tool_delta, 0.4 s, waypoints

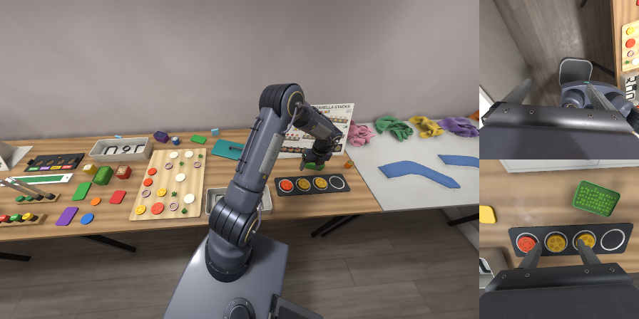R 346 648 456, 0 100 0, 99 0 12, 71. L -434 274 -207, 0 100 0, 34 0 94, 110. Base. Head -70 52. Camera 1523, 0 79 62, 100 0 0

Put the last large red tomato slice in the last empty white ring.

R530351494500499486500 L500500500500500500500 B500500500 E501500
